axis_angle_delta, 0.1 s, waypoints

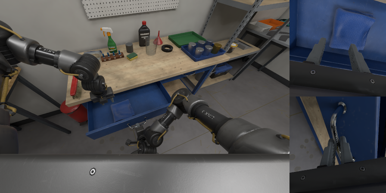R 345 48 797, 78 29 -56, 53 19 83, 12. L 450 234 946, 16 6 -99, 36 -93 0, 50. Base. Head 0 54. Camera 124 -1 1460, 58 0 -81, 0 -100 0

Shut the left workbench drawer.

right position: 3.0 1.0 0.0; rotation: -0.53 0.39 0.76 0.8; gripper: 0.0
left position: 0.0 0.0 -0.1
base: 0.0 0.0 0.0
head: 0.1 0.0
